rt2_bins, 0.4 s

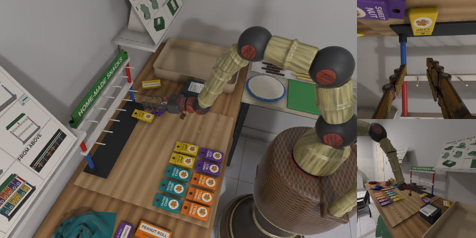R 771 -180 908, 96 -7 -27, 7 100 -2, 45. Base. Camera 401 652 1832, 16 -63 -76, -96 -28 2

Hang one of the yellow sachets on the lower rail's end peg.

0 131 130 120 121 181 106 141 128 128 128
